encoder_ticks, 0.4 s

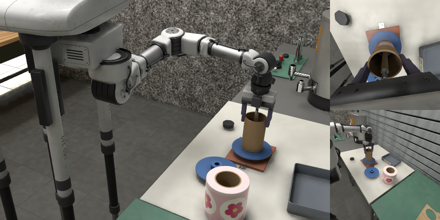R joints -81 97 91 101 -97 -88 -103, 679 262 155, -1 -1 -100, 99 -11 -1, 79. Torso joints 643. Base. Camera 755 -974 867, -28 82 -49, 94 33 0
1123,3154,3082,3192,939,1046,882,79,643,0,0,2048

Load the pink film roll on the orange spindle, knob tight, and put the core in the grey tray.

1126,3233,2999,3150,850,971,901,69,643,0,0,2048
